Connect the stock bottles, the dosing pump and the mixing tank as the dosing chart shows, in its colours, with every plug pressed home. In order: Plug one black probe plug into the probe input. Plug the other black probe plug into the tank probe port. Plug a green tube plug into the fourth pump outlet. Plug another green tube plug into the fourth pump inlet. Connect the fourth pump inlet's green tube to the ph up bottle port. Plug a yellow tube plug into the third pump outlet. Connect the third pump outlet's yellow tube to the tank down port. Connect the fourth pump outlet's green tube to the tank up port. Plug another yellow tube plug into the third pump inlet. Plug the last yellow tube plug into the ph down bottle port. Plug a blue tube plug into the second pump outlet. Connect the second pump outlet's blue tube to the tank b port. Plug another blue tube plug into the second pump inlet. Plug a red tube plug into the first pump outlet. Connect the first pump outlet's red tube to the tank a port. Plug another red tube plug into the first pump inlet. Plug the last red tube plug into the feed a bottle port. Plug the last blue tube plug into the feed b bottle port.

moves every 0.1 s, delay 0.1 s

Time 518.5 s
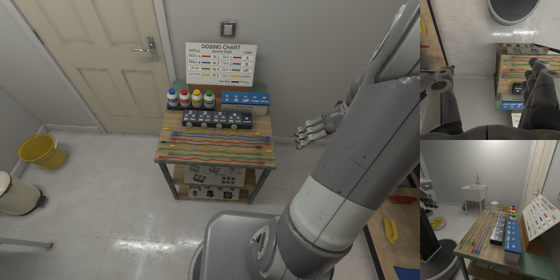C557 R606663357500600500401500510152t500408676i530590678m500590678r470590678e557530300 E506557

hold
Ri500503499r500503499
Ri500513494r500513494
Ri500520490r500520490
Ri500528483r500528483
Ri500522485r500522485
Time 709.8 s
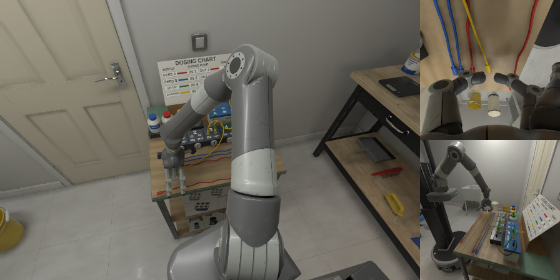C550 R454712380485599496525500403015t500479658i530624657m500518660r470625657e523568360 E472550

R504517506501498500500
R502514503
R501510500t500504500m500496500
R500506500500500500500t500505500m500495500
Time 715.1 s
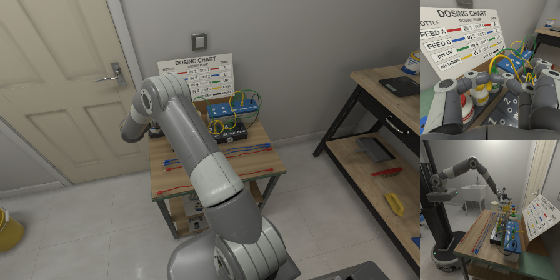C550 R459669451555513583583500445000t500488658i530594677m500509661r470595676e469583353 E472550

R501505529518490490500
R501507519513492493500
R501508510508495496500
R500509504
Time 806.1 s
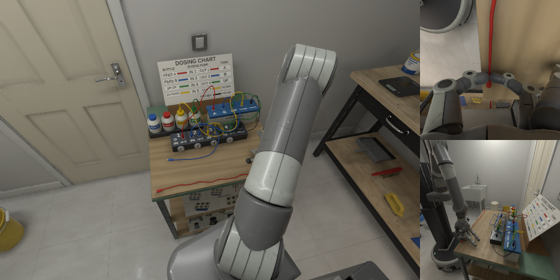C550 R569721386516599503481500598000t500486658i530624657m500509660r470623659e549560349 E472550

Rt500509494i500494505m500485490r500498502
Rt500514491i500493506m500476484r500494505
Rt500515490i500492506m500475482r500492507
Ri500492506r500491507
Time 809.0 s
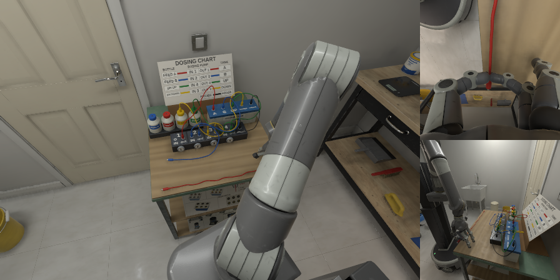C550 R575712388516599503484500599000t500487658i530594677m500509660r470595676e554556342 E472550

R468458511500520503500
R462453514500525506500
R459454515501528510500
R458459514503528514500
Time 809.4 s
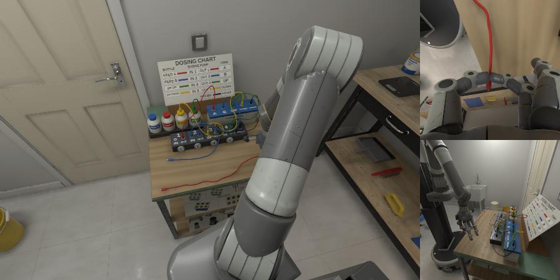C550 R560692394510599499518499598000t500487658i530594676m500509660r470594676e546544333 E472550

R459471514506528518500
R459483514509528519500
R458494513511528519500
R457499513513528518500
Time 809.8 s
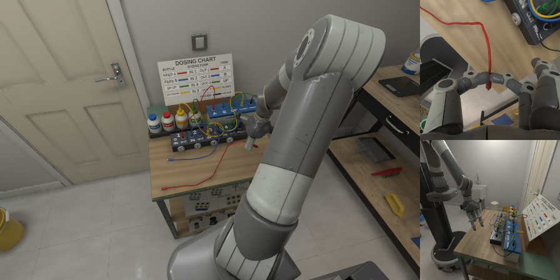C550 R543682399490599508554499584000t500487658i530594676m500509660r470594676e547540327 E472550

R459500512515527515500
R461501511516526513500
R464501510516525511500
R468501509515522508500
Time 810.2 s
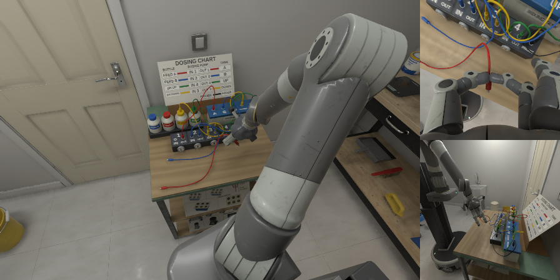C550 R524681405477591536583499556000t500487658i530594676m500508660r470594676e551539323 E472550

R469501508514521507500e510512511
R469502508514520505500e496512520
R469502508515519504500e482511527
R470501508515518503500e475514533
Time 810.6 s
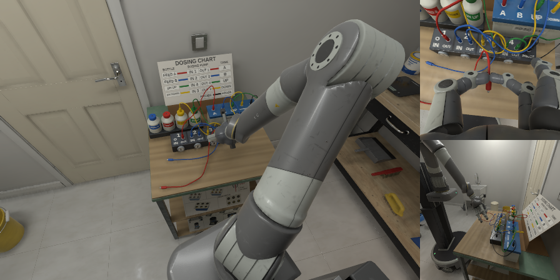C550 R510681410485579560597499526000t500487658i530594676m500508660r470594676e552542328 E472550

R470501508514518502500
R471501509514518500500
R471502509514518499500
R470502508514519498500
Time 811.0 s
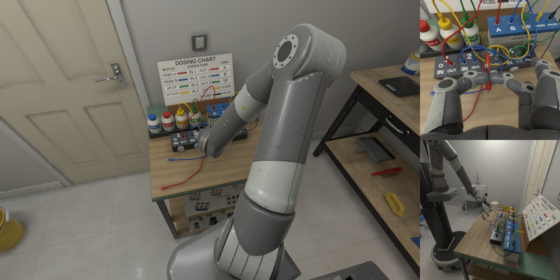C550 R498681414501564577600500499000t500487658i530594676m500508660r470594676e540550343 E472550

R469502508514520497500
R468502509514520496500
R467502510514519495500
R467502510514519493500e430539515
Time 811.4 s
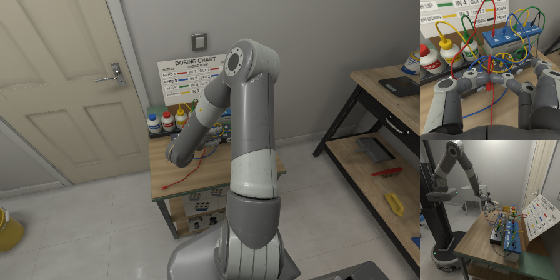C550 R485682418526548584596500470000t500487658i530594676m500508660r470594676e518563357 E472550

R466502510514519492500e430541508
R464503511514517492500e429544501
R461503512515515490500e429548494
R461503512515511489500e435550489
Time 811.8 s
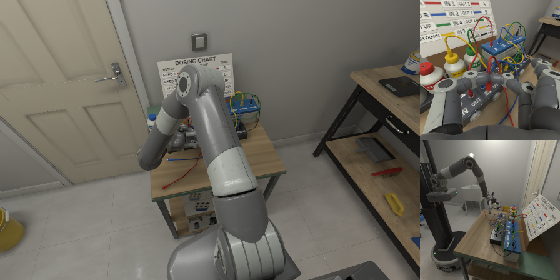C550 R469682424555524580582500443000t500487658i530594676m500508660r470594676e481585360 E472550

R462504511515506489500e446549486
R470508509512502491500
R480515506508500494500
R489521504505499496500
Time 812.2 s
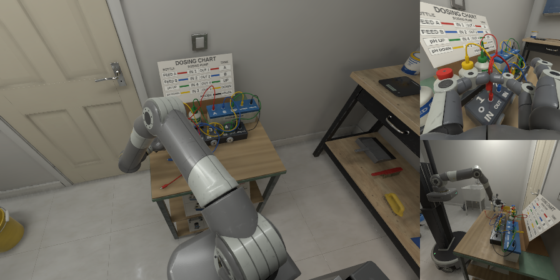C550 R455684428564500577577500436000t500487658i530594676m500508660r470594676e463605355 E472550

R496524502
R499521500e499520501
R501513500
R501506500
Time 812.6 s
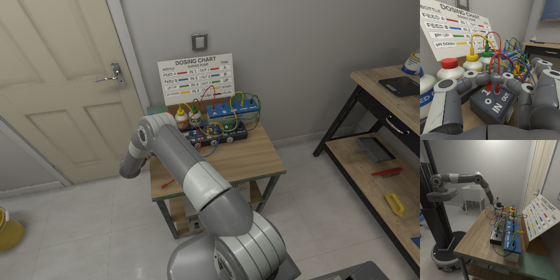C550 R453693429564496577577500436000t500487658i530594676m500508660r470594676e460614355 E472550

hold
hold
hold
hold
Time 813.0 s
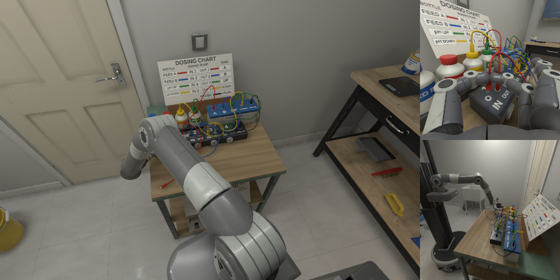C550 R453694429563496577577500437000t500487658i530594676m500508660r470594676e460614355 E472550

hold
hold
hold
hold
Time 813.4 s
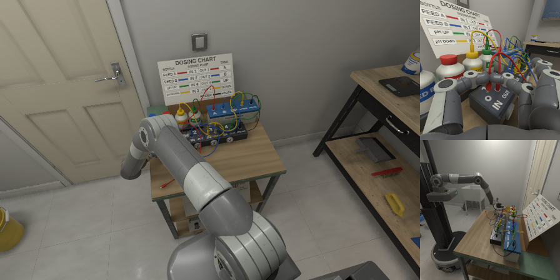C550 R453694429563496577577500437000t500487658i530594676m500508660r470594676e460614355 E472550

R500501500
R501502500
R501504501
R501506501
R501508500
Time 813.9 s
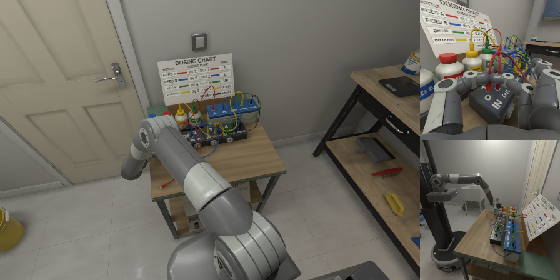C550 R453696429563496577577500437000t500487658i530594676m500508660r470594676e460616355 E472550

R500508500
R500507500
R500506500
R500505500
